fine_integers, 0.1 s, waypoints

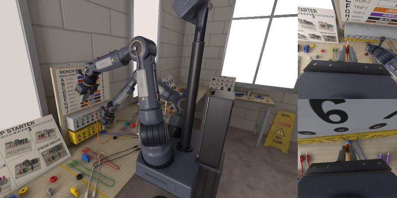R 629 -42 75, 42 0 -91, 0 -100 0, 11. L 559 168 384, 50 0 -87, 0 -100 0, 11. Base. Camera -181 680 679, 47 -82 -32, -86 -51 4
62929,-4249,7514,-30678,77,-6743,1106,55853,16789,38397,-30336,58,-8146,1104,0,0,0

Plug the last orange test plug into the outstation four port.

63249,-4222,7512,-30674,65,-6782,0,55827,16744,38412,-30279,-147,-8147,26,61,-6,2
